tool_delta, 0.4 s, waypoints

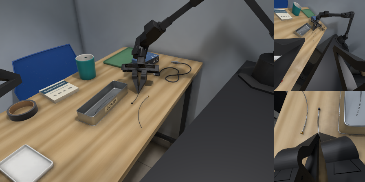R 1 404 622, -9 74 -66, -99 2 15, 2. L -175 121 193, 39 36 85, 88 -41 -23, 66. Camera 415, -1 55 84, 100 1 0

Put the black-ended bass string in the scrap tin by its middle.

R504497496502500503499 L500500500
